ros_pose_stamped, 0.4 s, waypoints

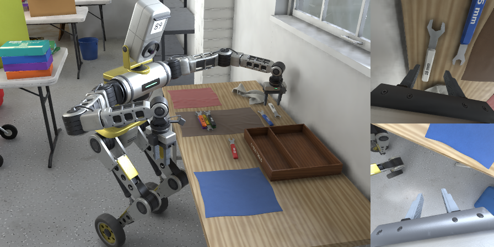R 427 -294 131, 0 1 -100, 99 -14 0, 45. L 446 581 43, -12 14 -98, -77 -64 0, 60. Base. Camera 1187 -1122 866, -55 70 -47, 79 62 0
right_pose: {position: {x: 0.4275, y: -0.2938, z: 0.1314}, orientation: {x: -0.756, y: -0.655, z: -0.002, w: 0.002}}
right_gripper: {position: 0.0450}
left_pose: {position: {x: 0.4457, y: 0.5809, z: 0.0435}, orientation: {x: -0.902, y: 0.422, z: 0.082, w: 0.036}}
left_gripper: {position: 0.0600}
base: {forward: 0.0000, left: 0.0000, turn_left: 0.000}

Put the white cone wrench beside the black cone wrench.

right_pose: {position: {x: 0.4276, y: -0.2936, z: 0.1313}, orientation: {x: -0.756, y: -0.655, z: -0.001, w: 0.002}}
left_pose: {position: {x: 0.4477, y: 0.5817, z: 0.0147}, orientation: {x: -0.904, y: 0.418, z: 0.082, w: 0.036}}
